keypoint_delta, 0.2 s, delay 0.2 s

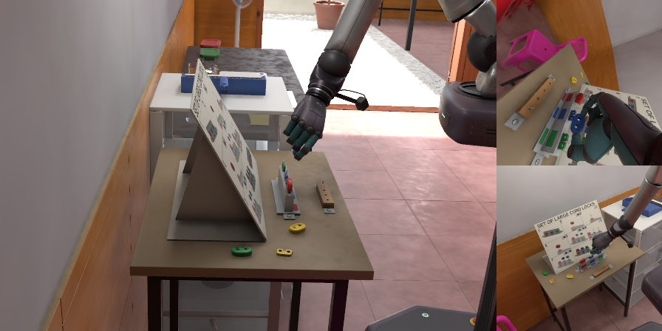R 125 505 1347, -48 88 -1, -2 -3 -100, 20, tips 17 22 107, 17 70 108, 6 44 66, -10 42 59, -22 41 53. Base. Camera 1373, 2 37 93, 100 -4 0

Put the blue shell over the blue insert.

R519518474434448484436449514t499502499i501495499m500501499r500501498l500500499 B500500500
